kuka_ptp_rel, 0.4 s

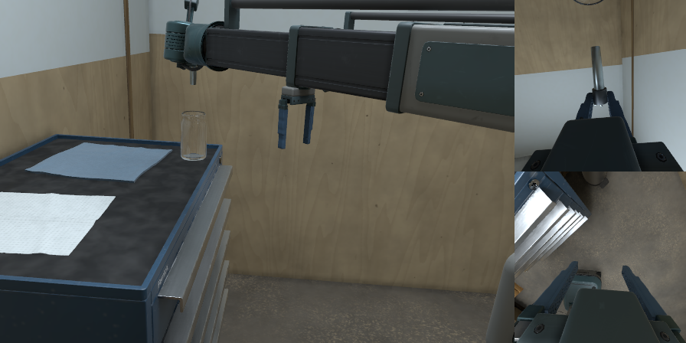R joints 0 152 189 0 -90 0, 793 -170 1004, 0 0 -100, 0 -100 0, 80. L joints 2 129 161 83 -40 95, 929 46 1223, 79 -61 -8, 61 79 0, 24. Torso joints 754. Camera 68 616 1276, 70 -64 -32, -66 -75 5

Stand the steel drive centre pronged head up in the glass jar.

L: PTP_REL {A1 0.04, A2 0.4, A3 0.3, A4 -0.43, A5 -0.06, A6 0.39}
L: GRIP(0.0)
SET_torso({t1 -32.8})
